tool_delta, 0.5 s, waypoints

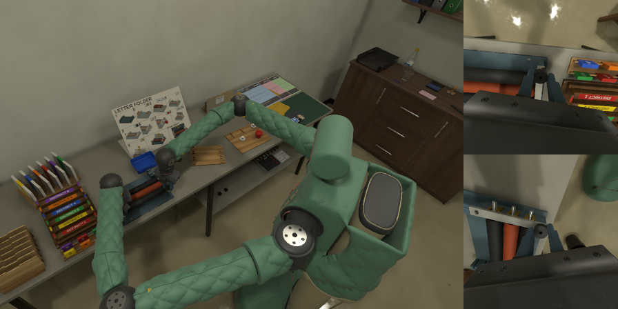R -212 1160 856, 0 100 -1, 93 0 -37, 26. L -399 1159 699, 0 100 0, -84 0 -53, 27. Base. Camera 2052, 7 72 69, 100 -9 0

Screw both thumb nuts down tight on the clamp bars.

R501498500500500500515 L499500499499500500515 B500500500
